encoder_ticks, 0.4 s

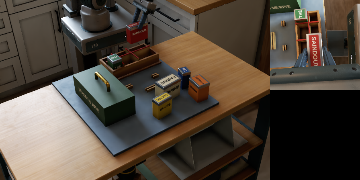R joints -107 37 -93 132 14 55 89, 350 81 194, 3 -43 -90, -100 -7 0, 39. Torso joints 547. Base. Camera 1726 -684 1015, -70 38 -60, 49 87 -3
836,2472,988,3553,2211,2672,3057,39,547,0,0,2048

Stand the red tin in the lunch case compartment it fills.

849,2475,1005,3559,2218,2658,3056,26,547,0,0,2048
